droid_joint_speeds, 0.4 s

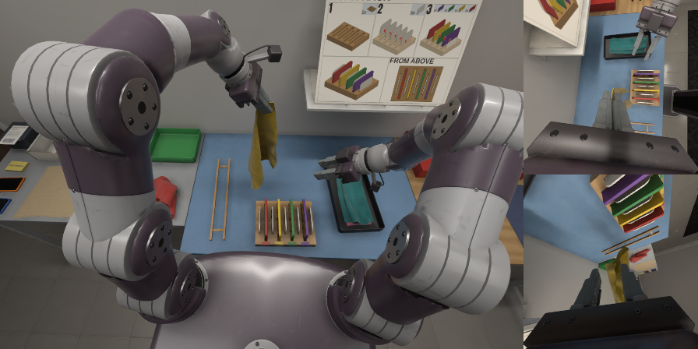R joints 19 12 35 107 67 49 -146, 422 -146 1088, 25 66 -71, -94 34 -1, 37. L joints -8 11 8 93 32 55 77, 482 31 1270, 21 -46 -86, -97 3 -25, 6. Torso joints 815. Base. Head 5 57. Camera 12 4 1678, 54 4 -84, 8 -100 0

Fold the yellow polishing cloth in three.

[-0.44, -0.37, 0.17, 0.36, 1.05, -0.40, -0.16, 0.61, 0.00, 0.00, 0.00, 0.00, 0.00, 0.00, 0.01, 1.00, -0.003, 0.000, 0.000, 0.000, 0.00, 0.00]
